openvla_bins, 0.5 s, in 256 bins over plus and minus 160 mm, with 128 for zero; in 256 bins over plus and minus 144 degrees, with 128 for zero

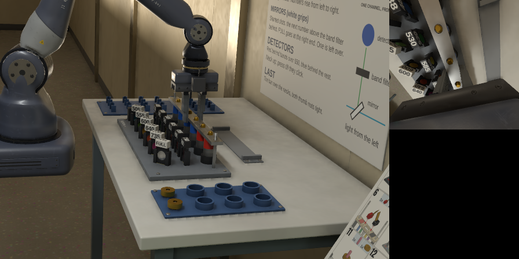R -5 -31 1559, -6 96 29, 96 -3 28, 28. Base. Camera 505, 6 -95 -29

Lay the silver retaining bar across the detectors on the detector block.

128 128 127 128 128 128 101 128 128 128
